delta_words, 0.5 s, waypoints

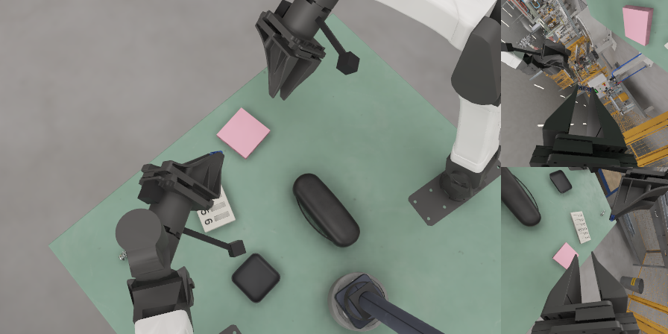R 54 734 340, -51 65 -56, -71 -69 -16, 24. L -52 749 228, 28 14 95, -70 70 11, 22. Camera 929, 1 96 28, 100 -1 0

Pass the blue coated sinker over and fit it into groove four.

R left 46 up 46 near 25 tipnear 13 cw 1 tipleft 9 L right 9 up 20 away 22 tipaway 16 cw 10 tipleft 4 close 2
